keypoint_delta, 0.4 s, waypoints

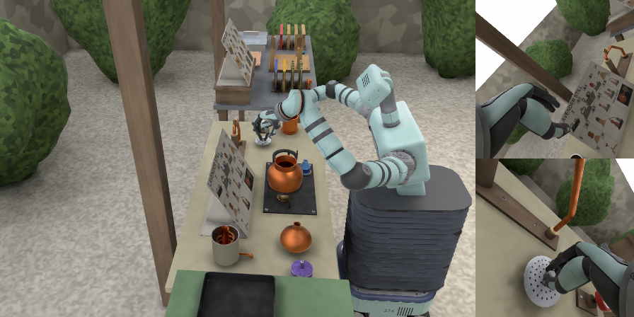R 105 1183 1891, 0 100 0, -94 0 34, 7, tips 12 26 104, 18 46 106, 3 45 104. L 77 762 1254, -15 98 9, 85 18 -50, 33, tips 13 -17 104, 18 -62 106, 3 -63 106. Base. Camera 1922, -1 57 82, 100 2 0

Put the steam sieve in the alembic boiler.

R510450425494499505507499498t502510497i499492497m500499499 L500500500497499501504501497t500500501i500500500m500500500 B500500500
